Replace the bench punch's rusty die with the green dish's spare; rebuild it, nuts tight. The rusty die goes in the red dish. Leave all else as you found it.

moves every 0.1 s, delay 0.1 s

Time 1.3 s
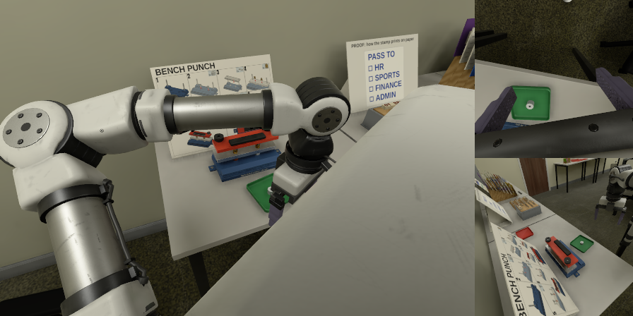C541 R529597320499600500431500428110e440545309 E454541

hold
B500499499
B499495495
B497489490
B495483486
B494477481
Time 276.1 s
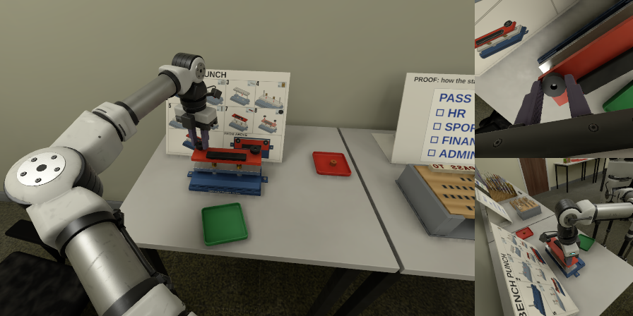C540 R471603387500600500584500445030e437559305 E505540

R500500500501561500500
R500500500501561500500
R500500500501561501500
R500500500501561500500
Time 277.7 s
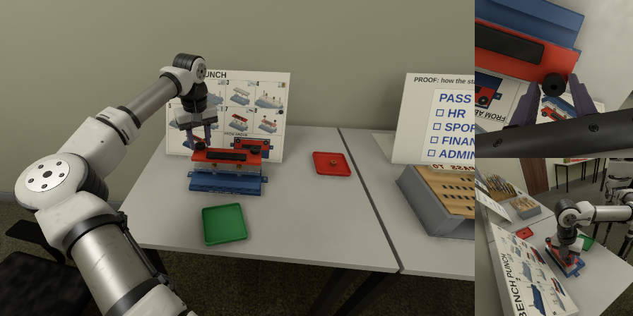C540 R471604387500600500416499446039e437562306 E505540

R500500500500439500500
R500499500500439500500
R500499500500439500500
R500500500500439499500
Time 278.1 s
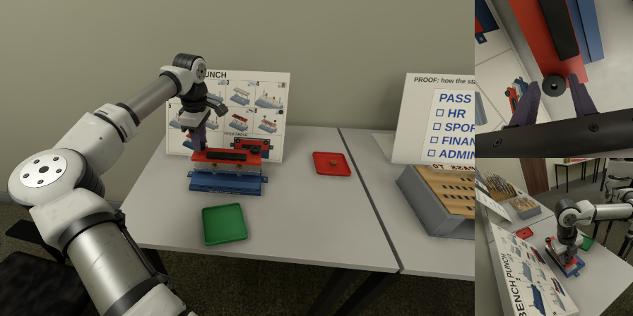C540 R471604387500600500489500401039e437559305 E505540

R500500500500439499500
R500499500500439499500
R500500500499439500500
R500500500499439500500
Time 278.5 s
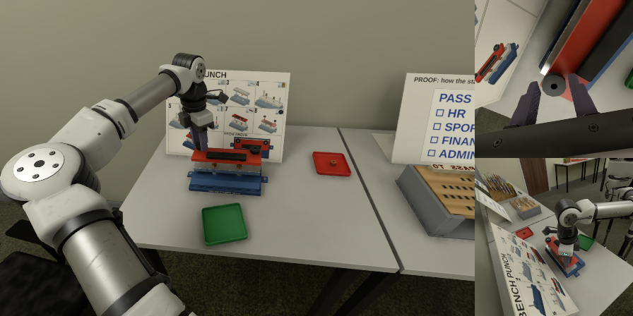C540 R471603387500600500571500429039e438556304 E505540

R500500500500439500500
R500500500500439500500
R500499500500439500500
R500500500500439500500
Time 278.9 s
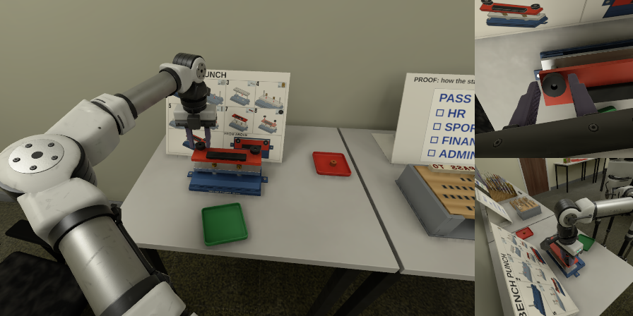C540 R471604387500600500599500511039e439552304 E505540

R500500500500439499500
R500500500500439499500e500499500
R500500500500439500500
R500500500500439500500e500501501
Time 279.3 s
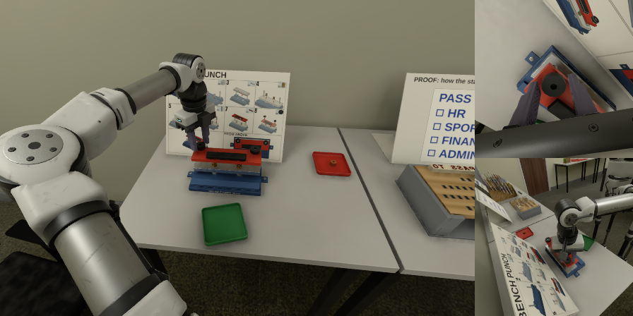C540 R471603387500600500554500584039e440549303 E505540

R500499500500439500500e499503501
R500500500499439499500
R500500500499443499483
R500500500500463500500
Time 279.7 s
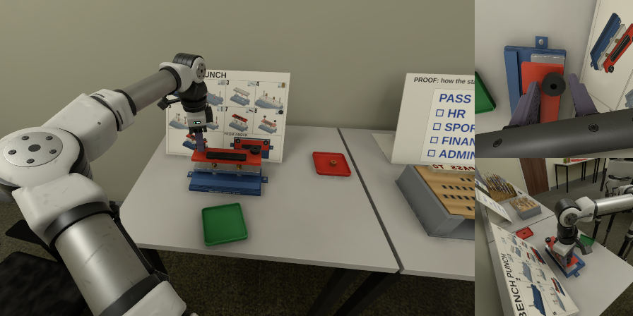C540 R471604387500600500468500595039e440549303 E505540

hold
R500501500500497500500
R500500500
hold
